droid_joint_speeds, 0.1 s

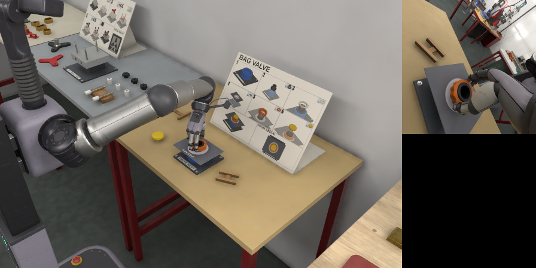R joints 118 28 41 73 127 105 1, 483 -222 917, 0 0 -100, -90 -43 0, 49, tips 13 8 105, 21 69 105, 5 69 105, -8 34 48. Torso joints 714. Base. Camera -224 -1060 1766, 53 61 -59, 75 -66 -1

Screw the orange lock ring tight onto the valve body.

[-0.03, 0.32, -0.04, -0.19, 0.83, -0.31, 1.51, 0.58, 0.000, 0.000, 0.000, 0.000, 0.000, 0.000, 0.000, 0.000, 0.000, 0.000, 0.000, 0.000, 0.000, 0.000, 0.000, 0.00]
